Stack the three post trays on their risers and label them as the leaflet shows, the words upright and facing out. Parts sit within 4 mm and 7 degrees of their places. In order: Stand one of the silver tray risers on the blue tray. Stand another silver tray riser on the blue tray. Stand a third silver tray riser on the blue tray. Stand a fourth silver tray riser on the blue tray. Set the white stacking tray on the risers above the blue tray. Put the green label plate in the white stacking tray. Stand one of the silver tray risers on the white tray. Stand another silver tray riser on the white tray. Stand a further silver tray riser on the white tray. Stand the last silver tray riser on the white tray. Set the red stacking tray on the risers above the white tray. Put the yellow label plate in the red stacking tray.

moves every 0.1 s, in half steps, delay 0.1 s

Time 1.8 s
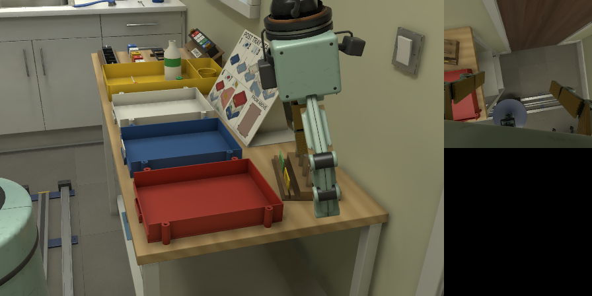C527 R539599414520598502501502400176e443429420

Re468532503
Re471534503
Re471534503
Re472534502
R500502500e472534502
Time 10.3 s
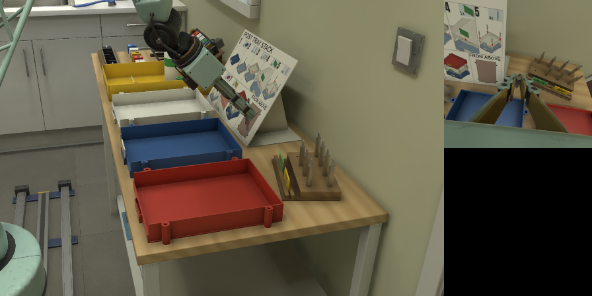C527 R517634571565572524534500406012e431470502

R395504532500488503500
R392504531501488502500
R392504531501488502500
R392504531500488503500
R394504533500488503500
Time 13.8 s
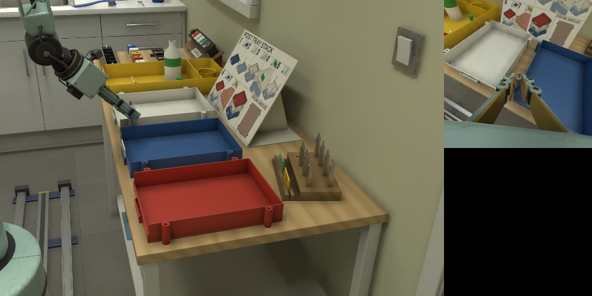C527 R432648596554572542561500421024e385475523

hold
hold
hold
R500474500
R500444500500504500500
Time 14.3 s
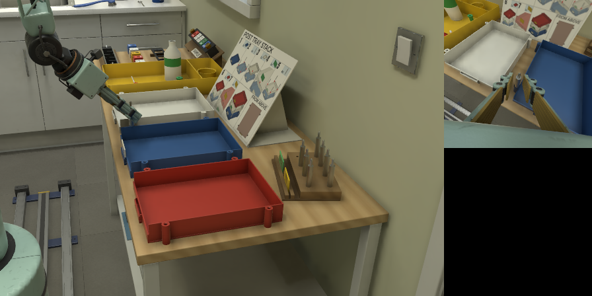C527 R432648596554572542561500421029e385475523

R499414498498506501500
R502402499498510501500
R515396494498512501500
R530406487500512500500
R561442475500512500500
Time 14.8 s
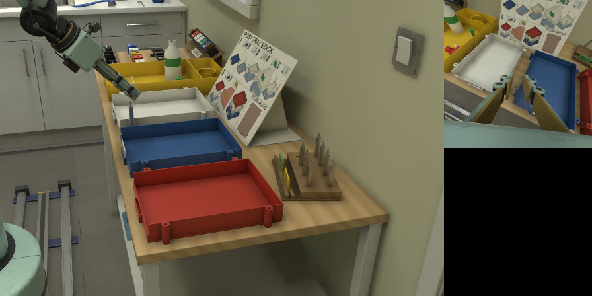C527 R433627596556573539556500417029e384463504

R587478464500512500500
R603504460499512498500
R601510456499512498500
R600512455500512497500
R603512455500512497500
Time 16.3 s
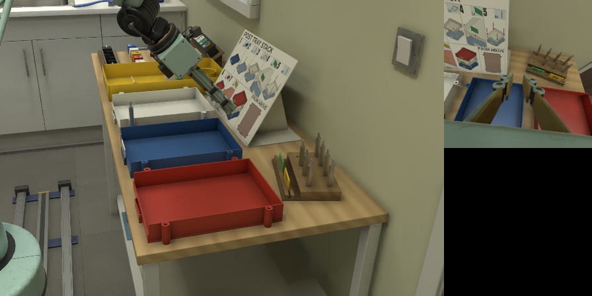C527 R507626564563575521530501405029e422463493

R601512456498512497500
R601512456498510497500
R602512458500510497500
R601512456500512497500
R592512460499512498500
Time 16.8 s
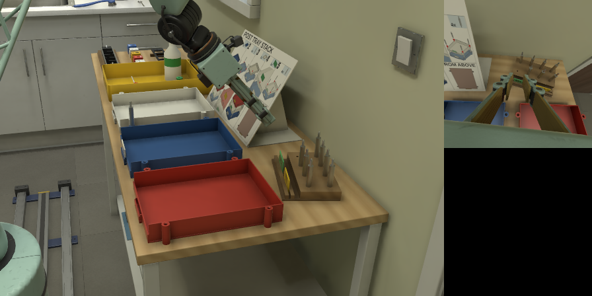C527 R530629554564575515522500402029e437467491

R579516467499510498500
R553522478
R525526490
R506520498
hold
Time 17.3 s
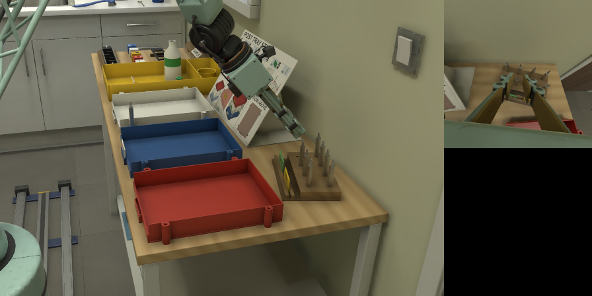C527 R550634545565576510515500401029e449472491

hold
hold
R511530502
R522558504
R529578507
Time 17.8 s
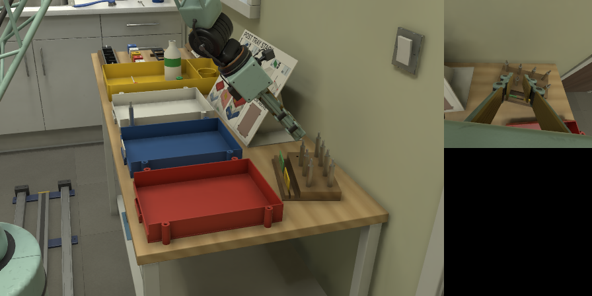C527 R550636545566575510515500401029e450474493

R525570504
R519556503
R516540501
R506516501
R503504500
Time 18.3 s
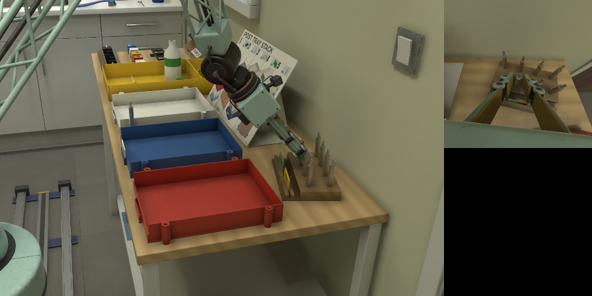C527 R556653546565575509515500401029e462485501

R500498500500502500500
hold
R500500500
R500500500500500500471
hold
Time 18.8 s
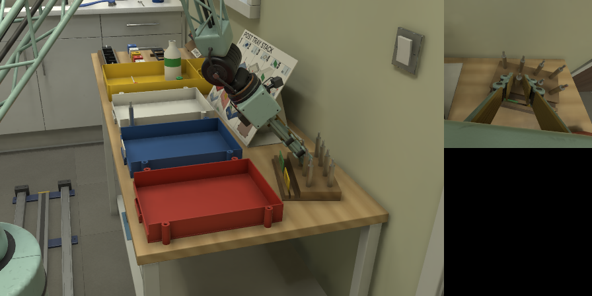C527 R557653546566575509514500401029e462485501

R500500500
hold
hold
hold
R500496500
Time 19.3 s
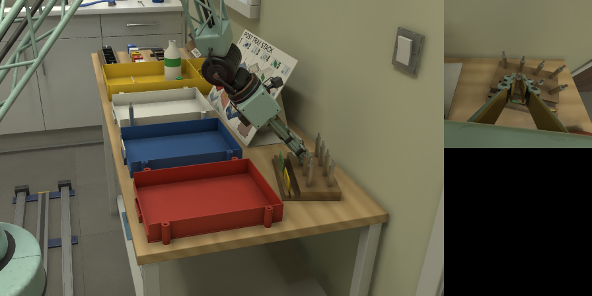C527 R557654546566575509514500401012e462485501

R500478500
R497456500
R483436497500504500500
R466432497500510500500
R435440494500512500500
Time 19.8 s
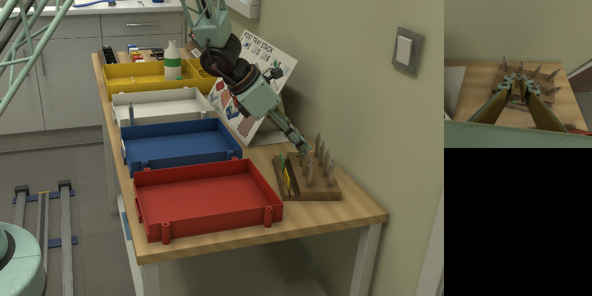C527 R556647546566575509514500401012e457480497

R409456492497512500500
R395472490497512500500
R391484491498512501500
R390492489498510501500
R387496489497508502500
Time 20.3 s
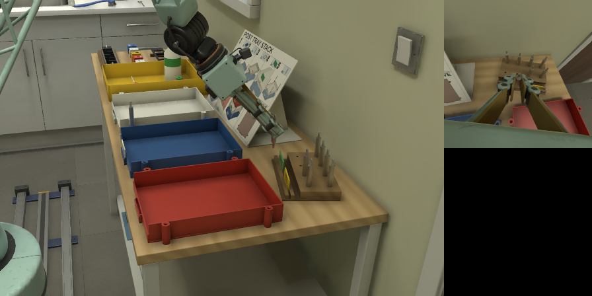C527 R534635544567574503504501400012e439470495

R390500489497508502500
R389504487498508504500
R387506489498508504500
R387504489498508504500
R388506490498510504500
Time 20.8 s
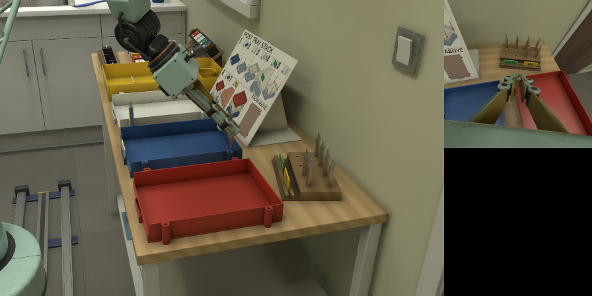C527 R508634542567574499498501400012e423465497

R390506489498510504500
R390506489498510504500
R389504487498510504500
R388504490498508504500
R390506489498508504500
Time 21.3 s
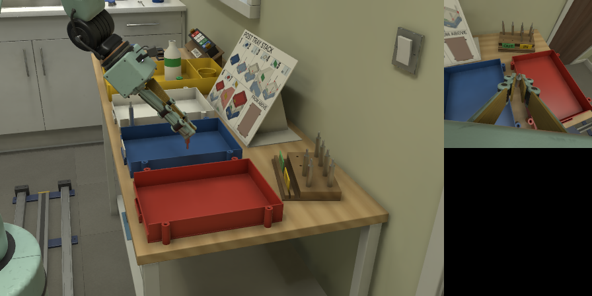C527 R476634539567574494490501400012e406463500

R397510489498510504500
R411514491498508504500
R441520495498506504500
R469522497
R489518498
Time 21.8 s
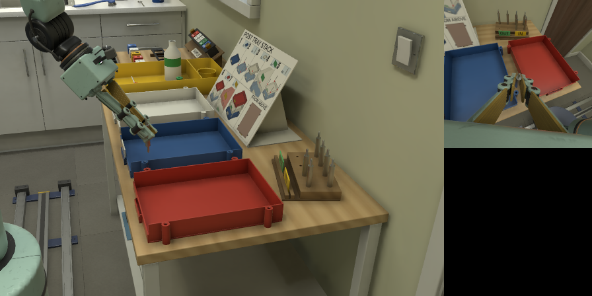C527 R452637537567574490485501401012e391463504

R494506499500502503500
hold
hold
hold
R501514502
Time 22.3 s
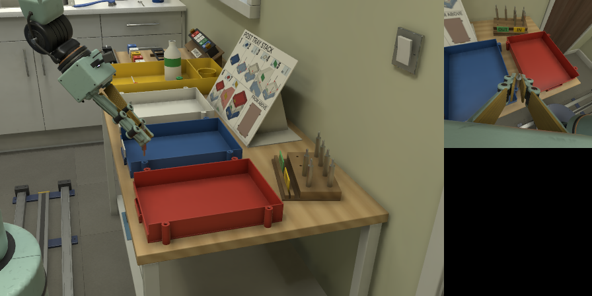C527 R450639537565575489483500401012e391464506

R501526502
R501532502
R499528498
R499528498
R500528500
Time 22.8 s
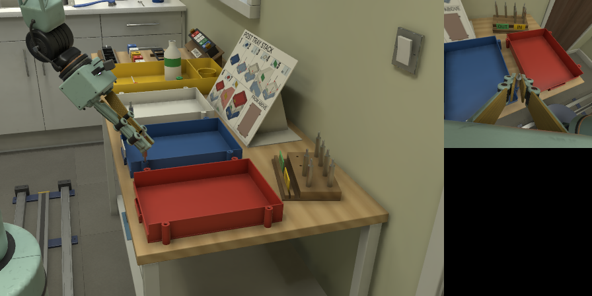C527 R451644537565575489483500401012e392468512

R500518500
hold
hold
hold
R500502500500500500517
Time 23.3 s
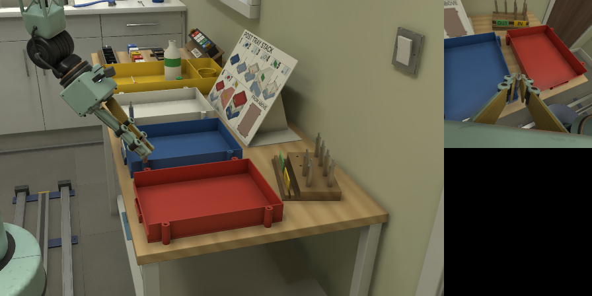C527 R451648537565575489484500401012e392471516

hold
hold
hold
hold
hold
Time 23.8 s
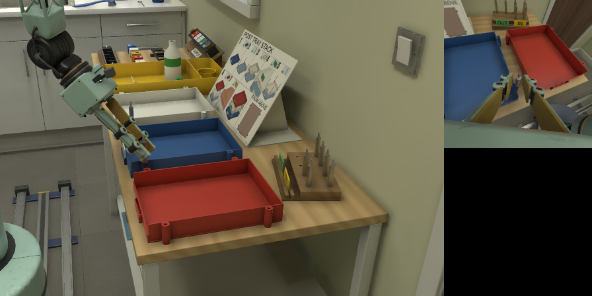C527 R451648537565575489484500401029e392471516

hold
hold
R507472500500498500500
R522446500500494497500
R555440496500490497500
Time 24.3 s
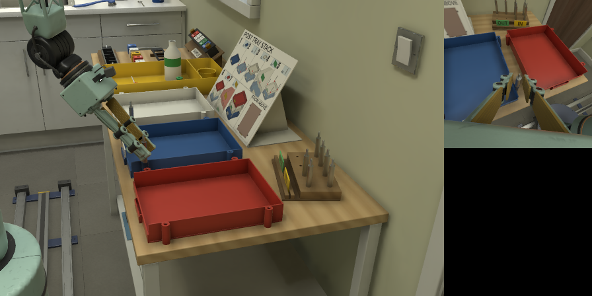C527 R451647537565575489484500401029e392470514

R588456497500488497500
R611470495500490497500
R615478493500492497500
R617488494499492496500
R619490493501492494500
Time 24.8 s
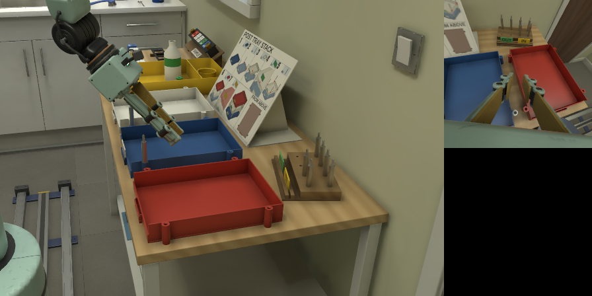C527 R473636536566575495492500400029e405462499

R619494495501490494500
R617494494501490494500
R616494495503490493500
R619492495503490493500
R619494495501490494500
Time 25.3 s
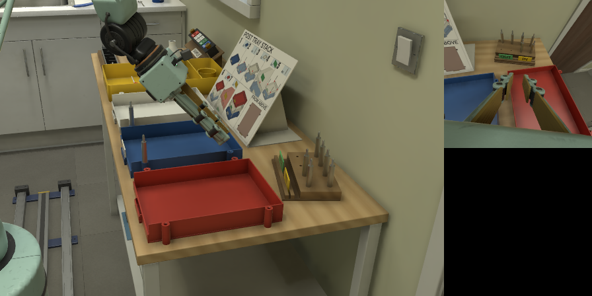C527 R504634534568574500500500400029e423463494

R619494495501490494500
R617494494501490494500
R617494494501490494500
R610496494501492494500
R599502495501492494500
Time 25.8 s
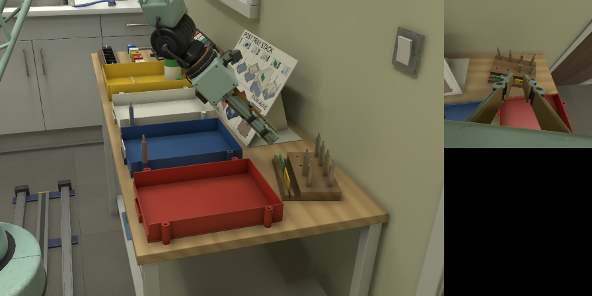C527 R534632532569572505508499400029e439466488

R569512498502494496500
R539518500502496496500
R514512500
hold
hold
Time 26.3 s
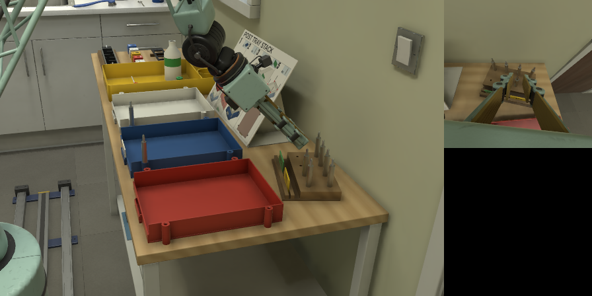C527 R550635531570571509513500401029e450470487

hold
R511530502
R522560504
R531580505
R529572504
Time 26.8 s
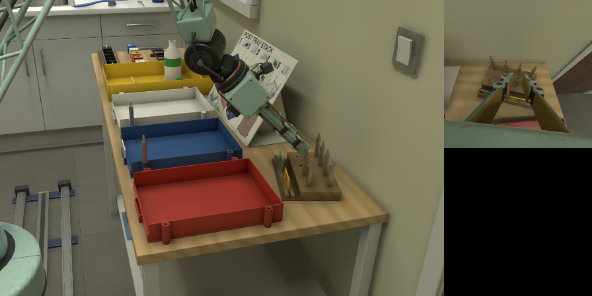C527 R552641532570571509513500401029e454475490

R523556501502498499500
R516540501
R504516499
R501508502
hold
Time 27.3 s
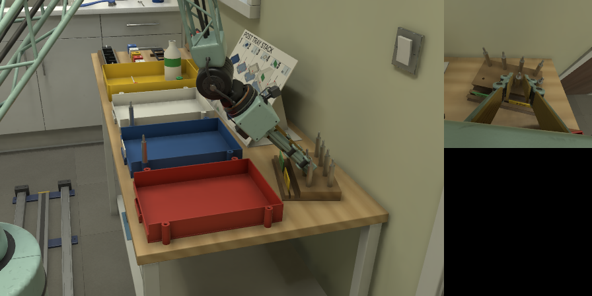C527 R557654532570570509513500401029e465484496

hold
R500500500500500500471
hold
hold
hold
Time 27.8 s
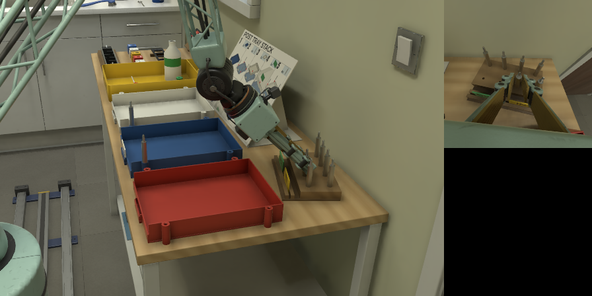C527 R557654532570570510513500401016e465484496

hold
hold
R500496500
R500476500
R497454502
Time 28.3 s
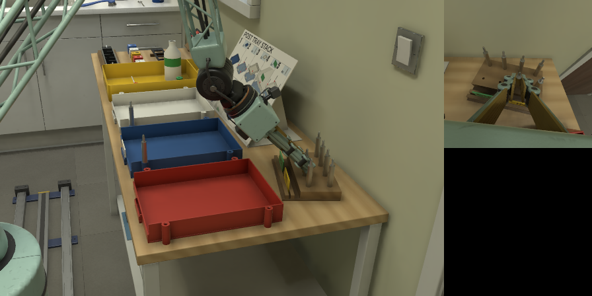C527 R557654532570570510513500401012e465484496

R488440514500492500500
R476440532500486500500
R455450554500484500500
R438462572500484500500
R432478581500486500500
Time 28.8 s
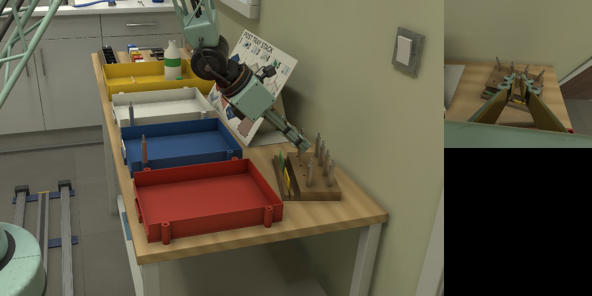C527 R554641537570570514520500402012e454475491

R432484584500488500500
R430488585501488502500
R430492585501486502500
R430492585501484502500
R430494585503484500500
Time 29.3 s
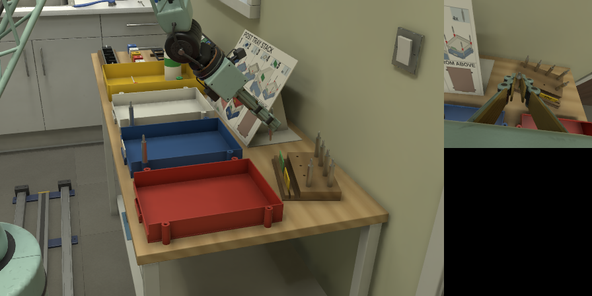C527 R536636558568570521530499405012e441473498

R430492585503484500500
R430492585503484500500
R430492585501484502500
R430492585501484502500
R430494585501484502500
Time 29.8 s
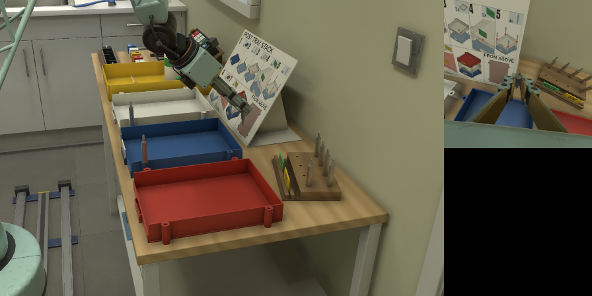C527 R515634582565570530543499410012e431473506

R430494585501486502500
R430498585501486502500
R431502582503486500500
R438510575503484500500
R445518565503484500500
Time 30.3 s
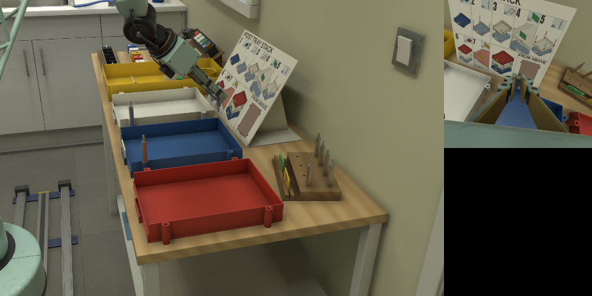C527 R499633602561571536552499415012e421475514

R467526543504488502500
R485528520
R498516504
R500506500
hold
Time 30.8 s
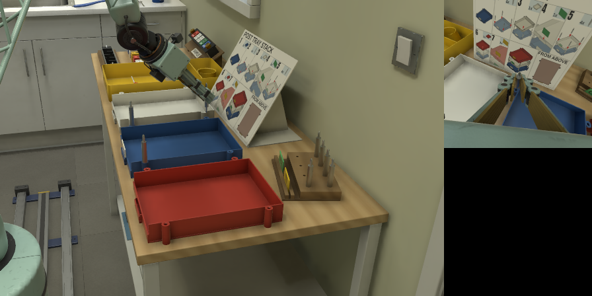C527 R489639614558570542559500419012e419479521

R502502499498500501500
hold
R500500500
hold
hold
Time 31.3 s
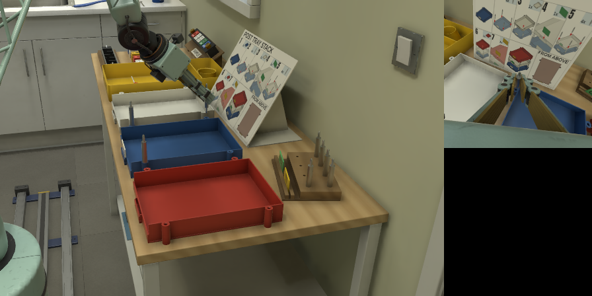C527 R489639614557570542560500420012e419479521

R500512500
R500524500
R501532502
R500530500
R500528500
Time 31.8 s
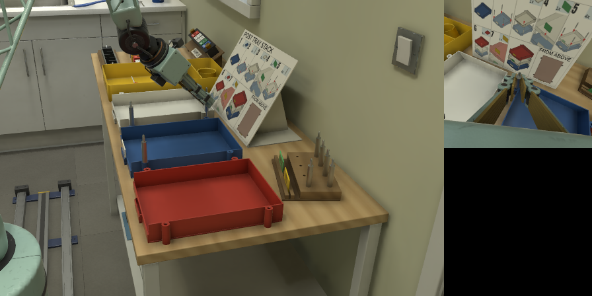C527 R489642614557570542559500420012e420481524

R500526500
R500518500
hold
hold
hold
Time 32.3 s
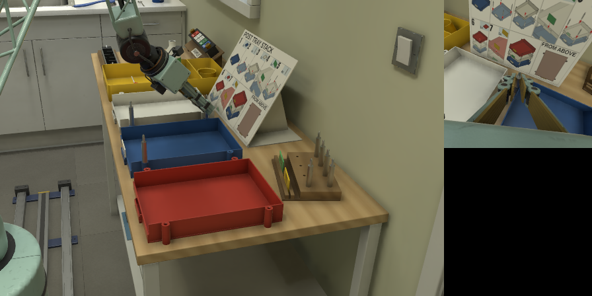C527 R489648614557570542559500420012e421484527

R500500500500500500517
hold
hold
hold
hold
